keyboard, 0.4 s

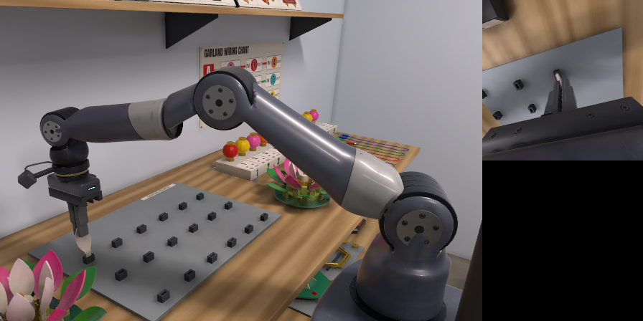R -324 443 751, 5 100 -3, -84 6 53, 3. Base. Camera 525, 1 34 94, 100 -4 0

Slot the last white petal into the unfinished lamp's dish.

> d1 r15 x3
